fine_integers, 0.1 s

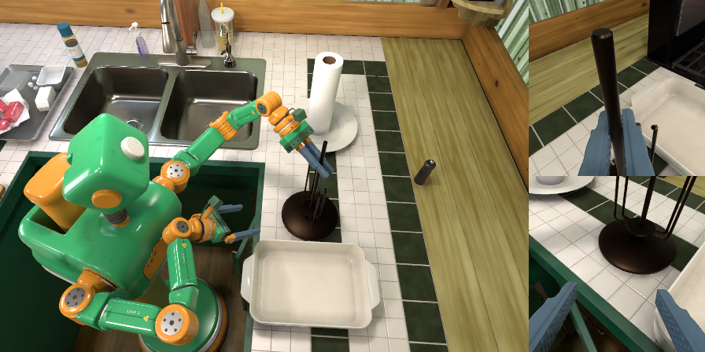R 281 189 968, 43 69 -58, 85 -53 0, 80. L 448 330 1111, 84 -30 -45, -33 -94 0, 10. Camera 513 -224 1844, -23 53 -82, 92 40 0
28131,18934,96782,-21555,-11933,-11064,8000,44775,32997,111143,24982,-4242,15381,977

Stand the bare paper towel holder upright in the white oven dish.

28161,18957,96771,-21557,-11928,-11057,8000,44790,33054,111209,24988,-4240,15398,0
